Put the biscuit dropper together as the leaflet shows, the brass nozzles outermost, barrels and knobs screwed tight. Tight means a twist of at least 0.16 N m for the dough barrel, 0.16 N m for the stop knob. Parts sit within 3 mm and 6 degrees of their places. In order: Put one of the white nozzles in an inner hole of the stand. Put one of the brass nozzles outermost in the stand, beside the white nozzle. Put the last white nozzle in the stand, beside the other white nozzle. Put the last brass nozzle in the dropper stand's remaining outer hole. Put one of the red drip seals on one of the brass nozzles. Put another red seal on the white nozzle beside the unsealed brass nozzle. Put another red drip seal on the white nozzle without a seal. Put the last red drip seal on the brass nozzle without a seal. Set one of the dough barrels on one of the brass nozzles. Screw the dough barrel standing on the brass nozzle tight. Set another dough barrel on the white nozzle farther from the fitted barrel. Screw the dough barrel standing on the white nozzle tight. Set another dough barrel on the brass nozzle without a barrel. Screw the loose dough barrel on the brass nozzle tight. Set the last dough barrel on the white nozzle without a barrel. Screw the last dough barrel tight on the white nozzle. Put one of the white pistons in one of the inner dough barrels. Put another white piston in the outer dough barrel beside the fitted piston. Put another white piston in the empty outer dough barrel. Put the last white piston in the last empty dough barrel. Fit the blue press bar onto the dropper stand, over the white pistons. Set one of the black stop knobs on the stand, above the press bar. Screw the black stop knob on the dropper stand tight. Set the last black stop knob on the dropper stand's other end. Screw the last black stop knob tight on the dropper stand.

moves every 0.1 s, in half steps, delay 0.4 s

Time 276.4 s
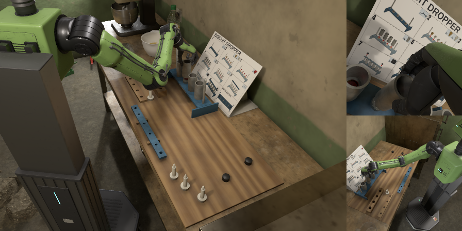C542 R521697572500600498595500530039t515520624i524574625m506574625r490543556e483668495

R498510501500498500500
R498514501
R500514500500498500500
R500512500500498500500
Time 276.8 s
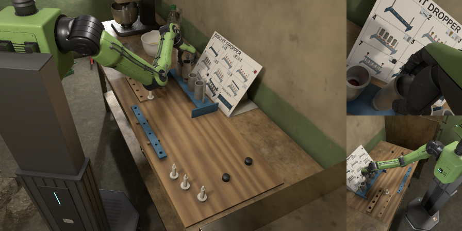C542 R521697572500600498595501530039t515520624i524574625m506574625r490543556e483668495

R500512500
R500512500500498500500t501515497
R498514501
R497512499500498500500
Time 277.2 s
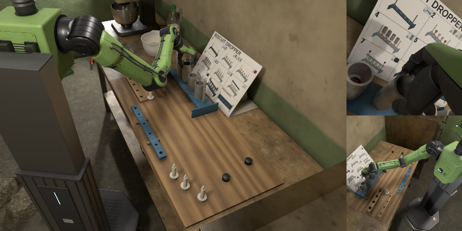C542 R521700572500600498595501531039t515520624i524574625m506574625r490543556e482669494

R499510498
R500508500
R498506501500498500500
hold
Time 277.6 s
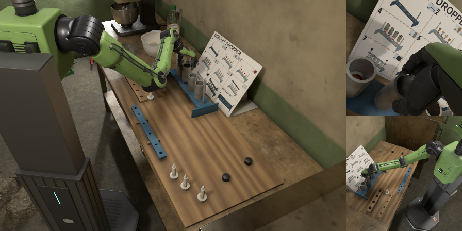C542 R521704572500600498595501533039t515520624i524574625m506574625r490543556e481670494

hold
Rt501508499i500496500m500497500
Rt500499500i500499500m500499500
Rt500498500i500501500m500501500
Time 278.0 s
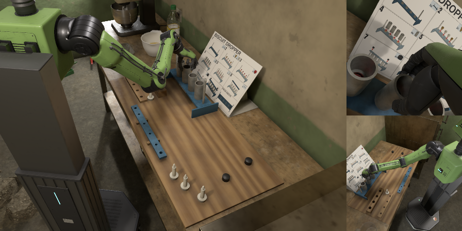C542 R521705572500600498594501534039t515520624i523575625m506574625r490543556e481670494

R500502500t500497500i500502500m500503500
Rt500497500i500504500m500504500
Rt500493500i500507500m500507500r500499502
Ri500504500m500505500r500499505
Rt500496500i500502500r500499506
Rr500499505
Rr500499505
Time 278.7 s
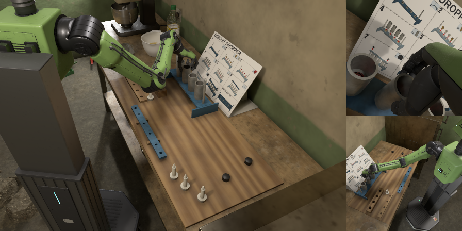C542 R521705572500600498594501534049t515515624i524580625m506579625r490543556e481670493

R498498501495484496500r500499504
R495498503486456485500r500499503
R495498503476436476500
R493496504473430473500
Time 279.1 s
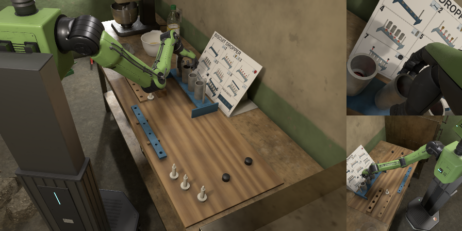C542 R521705572500600498594501534056t515511624i524582625m506582625r490541563e481670493

R492498502474430471500t500509500i500495500m500495500
R490500503475432468500t500510500
R494500501480448474500t500505500i500495500m500495500
R496500500489474488500t500504500i500495500m500495500
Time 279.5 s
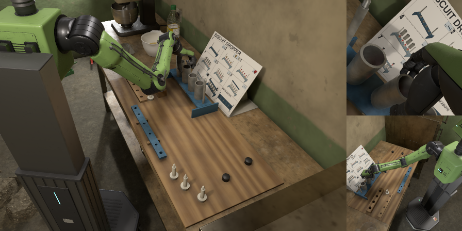C542 R521704572518597486573496569056t515511624i524582625m506582625r490540566e481671490

Rt500499500i500498500m500498500
Rt500506499i500497500m500497499r500500499
Rt501514497i499494499m500494498r500500497
Rt501520495i499491498m500492497
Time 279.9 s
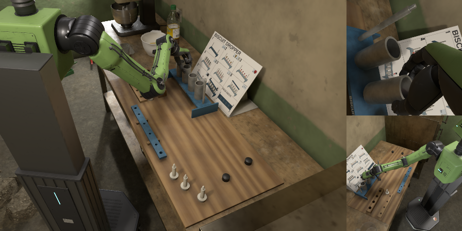C542 R521704572541590483542498591043t515519625i524576625m506576625r490540566e480673487

R500500500504508503500t501518496m500492498r500500497
R504498500515540519500t501518496i499489498m500490498r500500497
R509496500527578535500t502518496
R510498497537596542500r500500497
